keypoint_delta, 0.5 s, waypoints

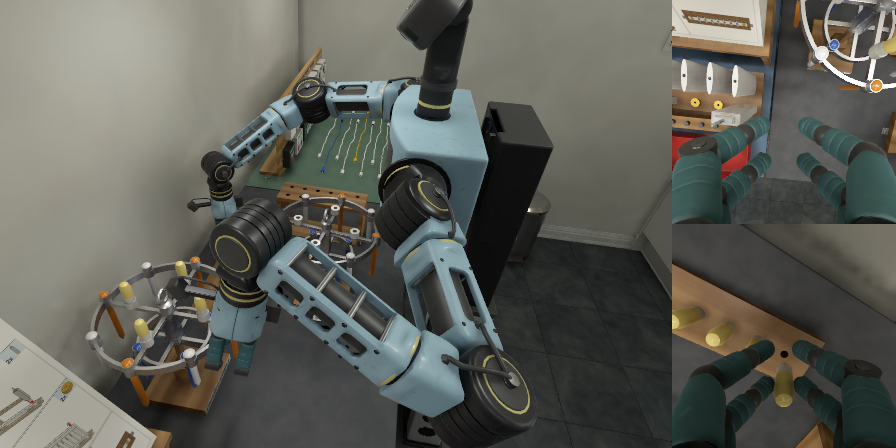R -282 765 917, -1 100 0, -34 -1 94, 14, tips 19 -15 131, 19 15 131, -19 16 131, -19 -16 132. L -121 503 344, -20 98 2, 7 -1 100, 23, tips 18 19 131, 19 -19 131, -19 -19 131, -19 20 131. Base. Camera 854, 3 61 79, 100 -4 0

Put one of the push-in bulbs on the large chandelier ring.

R568391474500500505502500496t500501500i500500501m500497500r500503499 L500500500500500504499500495t500500500i500500500m500500500r500500500 B500500500
